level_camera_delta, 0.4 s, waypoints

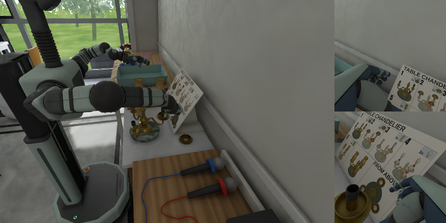R 29 499 729, -28 88 38, 82 0 58, 50, tips 13 -3 104, 13 81 106, 5 38 58, -9 35 51. L -151 331 1078, 79 40 -46, -51 2 -86, 81, tips 13 10 103, 18 -89 104, 3 -89 105, -11 -90 102. Base. Camera 648, 1 55 83, 100 -1 0

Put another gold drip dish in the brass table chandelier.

R562538435526559510499t500500500i500501500m500499503r500499503 L500500499500500500500 B500500500
